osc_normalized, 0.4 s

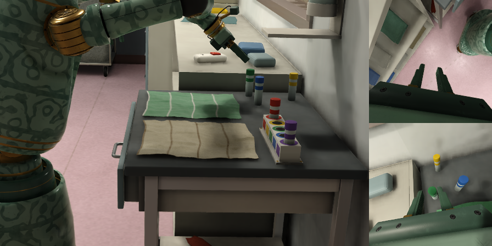R 715 -172 910, 66 -33 -68, -45 -89 0, 35. L 422 198 921, 17 0 -99, -99 0 -17, 30. Base. Camera -284 -1596 1258, 46 83 -32, 88 -48 3

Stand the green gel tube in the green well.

[0.045, -0.023, -0.098, 0.000, 0.000, 0.000, -0.05, 0.000, 0.000, 0.000, 0.000, 0.000, 0.000, 0.45, 0.000, 0.000, 0.000]
